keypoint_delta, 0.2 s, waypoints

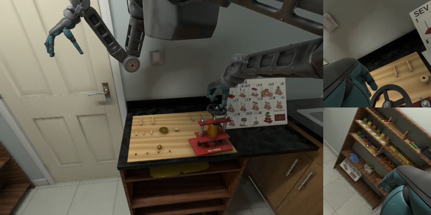R -426 124 694, 0 100 0, -94 0 -34, 96, tips 15 -12 123, 21 106 124, 4 106 125, -13 107 122. L 241 335 586, 0 100 0, 35 0 -94, 27, tips 18 -19 117, 17 -79 121, 5 -45 90, -10 -40 66. Base. Camera 1465, -1 51 86, 100 2 0

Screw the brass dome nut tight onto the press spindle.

R500500500 L500501501524499435477500563t498532507i507473503m500439534r500500499 B500500500
